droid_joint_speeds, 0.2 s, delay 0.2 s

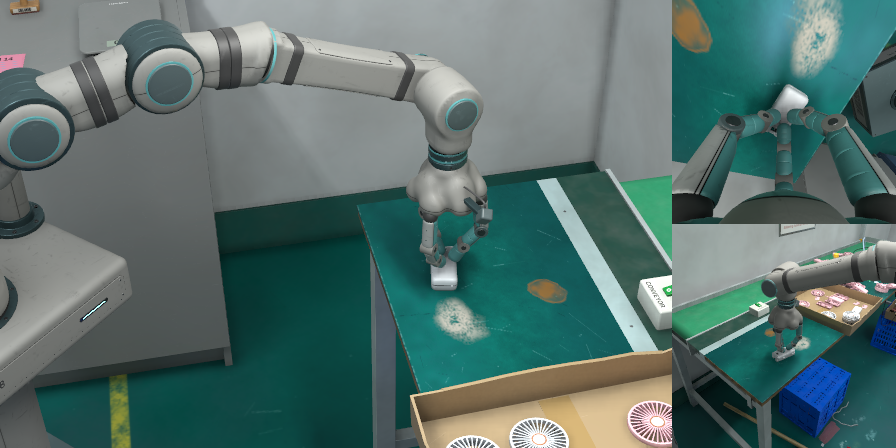R joints -58 59 9 45 0 67 -155, 474 590 48, 0 0 -100, -84 -54 0, 11, tips 0 -16 179, 14 8 179, -12 7 179. Camera 1148 -644 1201, -46 64 -61, 83 56 -3

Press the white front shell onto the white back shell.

[0.00, 0.00, 0.03, 0.03, 0.00, -0.05, 0.00, 1.00, 0.000, 0.020, 0.002, -0.012, -0.006, 0.002, 0.013, -0.007, 0.001]
